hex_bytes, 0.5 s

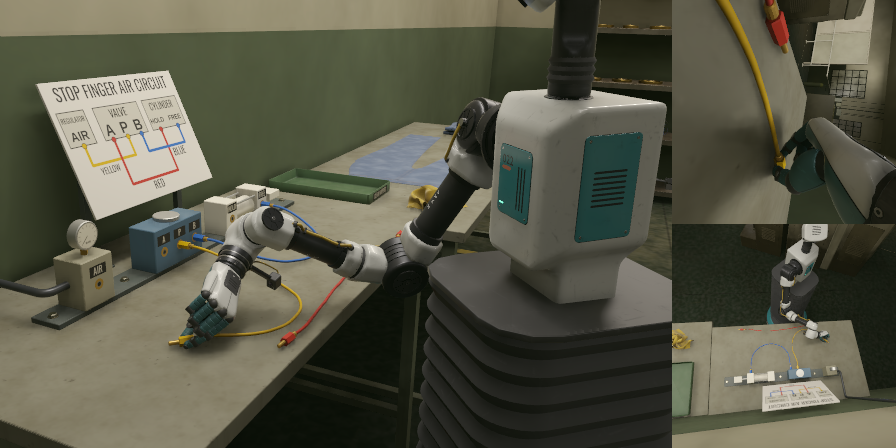R -243 543 982, -70 65 -28, 39 2 -92, 4, tips 15 33 124, 15 60 125, 6 44 69, -10 40 61, -21 40 55. Base. Camera 557, 1 31 95, 100 -3 0

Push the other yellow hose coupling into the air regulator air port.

54362A7279F58659F6FFF7F879782A7EA88583C8018037CA80280B7DD7F680E7DE800800800
